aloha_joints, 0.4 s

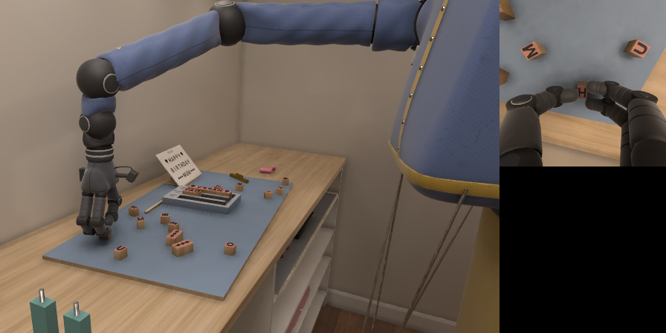R joints 91 3 -113 73 -68 7 64, 833 118 35, 0 1 -100, -13 99 1, 11, tips 0 -18 159, 15 15 160, -15 15 160. Torso joints 801. Base. Camera 328 868 455, 19 -94 -28, -98 -21 5
[1.582, 0.060, -1.971, 1.275, -1.184, 0.123, 1.110, 0.07, 0.000, -0.018, 0.159, 0.015, 0.015, 0.160, -0.015, 0.015, 0.160, 0.801, 0.000, 0.000, 0.000]

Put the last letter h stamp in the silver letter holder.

[1.634, 0.116, -1.967, 1.379, -1.187, 0.131, 1.073, 0.00, 0.000, -0.014, 0.157, 0.015, 0.012, 0.159, -0.015, 0.012, 0.159, 0.810, 0.000, 0.000, 0.000]
